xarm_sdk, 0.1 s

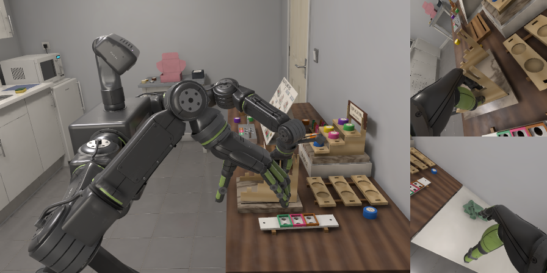R 402 -398 334, 0 1 -100, 100 0 0, 96, tips 15 -12 123, 21 106 124, 4 106 125, -13 107 122, -28 104 102. L 529 91 98, -9 -16 -98, 16 -98 14, 1, tips 15 -36 125, 25 -51 126, 5 -54 125, -10 -43 56, -22 -42 51. Base. Camera 379 -964 671, -9 93 -35, 99 7 -7
right.set_servo_cartesian([401.6, -398.1, 334.5, -179.9, -0.4, 90.1])
right.set_gripper_position(850)
right.move_thumb(14.9, -12.0, 123.1)
right.move_index(21.1, 105.7, 124.2)
right.move_middle(4.0, 106.3, 125.3)
right.move_ring(-12.5, 106.7, 121.6)
right.move_little(-28.2, 104.4, 102.2)
left.set_servo_cartesian([529.2, 91.4, 98.3, 171.9, 6.5, 8.3])
left.set_gripper_position(8)
left.move_thumb(15.2, -36.3, 124.7)
left.move_index(24.5, -50.6, 125.8)
left.move_middle(5.5, -53.8, 124.9)
left.move_ring(-9.9, -42.8, 56.1)
left.move_little(-22.0, -42.2, 50.6)
base.move(0.0, 0.0, 0.0)

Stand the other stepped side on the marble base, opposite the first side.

right.set_servo_cartesian([401.7, -398.2, 334.4, -180.0, -0.4, 90.0])
left.set_servo_cartesian([530.0, 93.7, 97.2, 172.4, 6.5, 8.3])
left.set_gripper_position(0)
left.move_thumb(20.8, -55.4, 117.7)
left.move_index(21.6, -41.1, 122.2)
left.move_middle(5.2, -46.0, 121.0)
left.move_ring(-10.0, -42.7, 56.0)
left.move_little(-21.6, -42.2, 50.5)
